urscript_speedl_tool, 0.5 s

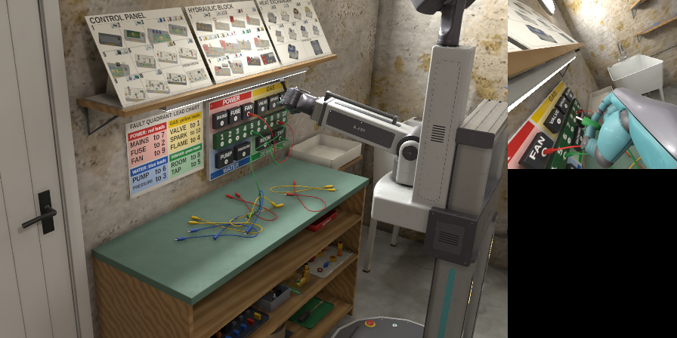R 133 617 2306, -56 45 70, 79 5 61, 0, tips 19 35 105, 19 58 104, 7 33 70, -7 29 65, -17 31 57. Base. Camera 1027, 1 37 93, 100 -2 0

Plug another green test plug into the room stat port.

speedl(in_tool([-0.127, 0.109, 0.173, 0.17, -0.43, 0.01]), a=5)
rq_move(255)
set_thumb([0.000, 0.000, 0.000])
set_index([0.000, 0.000, 0.000])
set_middle([0.000, 0.000, 0.000])
set_ring([0.000, 0.000, 0.000])
set_little([0.000, 0.000, 0.000])
set_base([0.000, 0.000, 0.000])
